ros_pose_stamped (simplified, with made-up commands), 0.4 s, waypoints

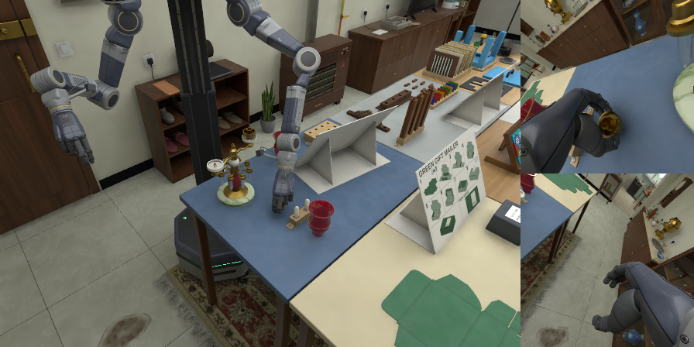R 435 -387 307, 1 1 -100, 93 38 1, 60, tips 15 9 124, 24 84 125, 6 84 125, -10 40 66, -21 39 59. L 500 226 30, 0 1 -100, -92 38 0, 42, tips 15 -19 124, 23 -77 125, 6 -76 125, -10 -40 61, -21 -40 56. Base. Camera 1386 -27 917, -76 16 -63, 20 98 0
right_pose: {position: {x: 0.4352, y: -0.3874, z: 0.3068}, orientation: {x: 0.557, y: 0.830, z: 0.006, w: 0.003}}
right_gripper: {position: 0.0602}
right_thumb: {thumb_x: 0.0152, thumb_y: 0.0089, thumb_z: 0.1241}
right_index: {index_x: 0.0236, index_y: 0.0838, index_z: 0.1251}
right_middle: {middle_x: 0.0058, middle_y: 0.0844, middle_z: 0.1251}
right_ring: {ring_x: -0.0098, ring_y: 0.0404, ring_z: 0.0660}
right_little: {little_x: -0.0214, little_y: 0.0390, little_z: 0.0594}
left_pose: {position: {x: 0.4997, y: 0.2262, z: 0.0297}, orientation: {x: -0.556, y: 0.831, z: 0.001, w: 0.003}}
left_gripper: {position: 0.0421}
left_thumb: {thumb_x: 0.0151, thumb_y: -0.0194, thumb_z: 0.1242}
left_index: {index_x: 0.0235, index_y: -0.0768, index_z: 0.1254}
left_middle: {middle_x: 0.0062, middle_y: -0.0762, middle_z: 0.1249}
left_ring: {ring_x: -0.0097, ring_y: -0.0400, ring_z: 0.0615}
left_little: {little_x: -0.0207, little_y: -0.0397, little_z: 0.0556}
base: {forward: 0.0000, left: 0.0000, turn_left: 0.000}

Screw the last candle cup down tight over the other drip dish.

right_pose: {position: {x: 0.4350, y: -0.3872, z: 0.3069}, orientation: {x: 0.557, y: 0.830, z: 0.006, w: 0.002}}
right_gripper: {position: 0.0603}
right_thumb: {thumb_x: 0.0147, thumb_y: 0.0086, thumb_z: 0.1241}
right_index: {index_x: 0.0231, index_y: 0.0838, index_z: 0.1251}
right_middle: {middle_x: 0.0057, middle_y: 0.0850, middle_z: 0.1251}
right_ring: {ring_x: -0.0099, ring_y: 0.0406, ring_z: 0.0655}
right_little: {little_x: -0.0207, little_y: 0.0391, little_z: 0.0588}
left_pose: {position: {x: 0.4991, y: 0.2167, z: 0.0783}, orientation: {x: -0.584, y: 0.812, z: -0.002, w: -0.002}}
left_gripper: {position: 0.0276}
left_thumb: {thumb_x: 0.0161, thumb_y: -0.0342, thumb_z: 0.1214}
left_index: {index_x: 0.0225, index_y: -0.0675, index_z: 0.1243}
left_middle: {middle_x: 0.0062, middle_y: -0.0680, middle_z: 0.1232}
left_ring: {ring_x: -0.0096, ring_y: -0.0410, ring_z: 0.0569}
left_little: {little_x: -0.0207, little_y: -0.0402, little_z: 0.0523}
